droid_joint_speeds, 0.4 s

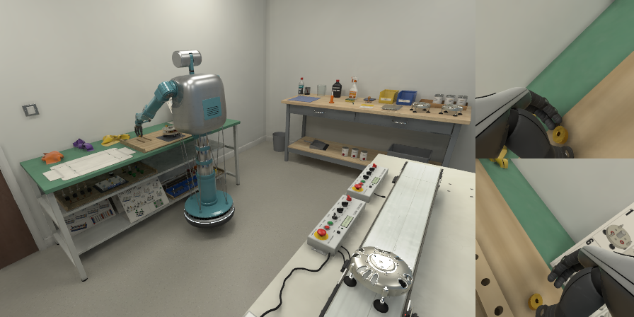R joints 74 40 -102 60 87 -23 3, 603 -299 70, 1 0 -100, 94 34 1, 38, tips 15 20 124, 23 73 125, 7 74 125. L joints 53 9 -40 35 23 -41 21, 650 209 29, 0 0 -100, -100 -1 0, 38, tips 15 -21 124, 24 -73 125, 7 -73 125. Torso joints 411. Base. Camera -1534 1245 739, 62 -67 -41, -75 -66 -4

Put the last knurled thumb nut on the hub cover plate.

[0.00, 0.00, 0.00, 0.00, 0.00, 0.00, 0.00, 0.60, 0.000, 0.000, 0.000, 0.000, 0.000, 0.000, 0.000, 0.000, 0.000, 0.00, 0.00, 0.00, 0.00, 0.00, 0.00, 0.00, 0.73, 0.000, -0.016, 0.000, 0.000, 0.019, 0.000, 0.000, 0.015, 0.000, 0.000, 0.000, 0.000, 0.000]
